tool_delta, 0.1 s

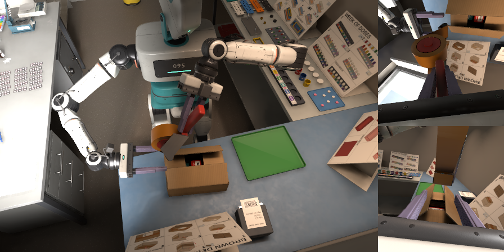R -115 869 405, 99 14 10, 10 1 -99, 76. L -20 652 408, -34 72 -61, 86 49 10, 22. Base. Camera 1086, -1 84 54, 100 1 0

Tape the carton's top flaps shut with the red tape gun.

R468499507 L517487523497500502478
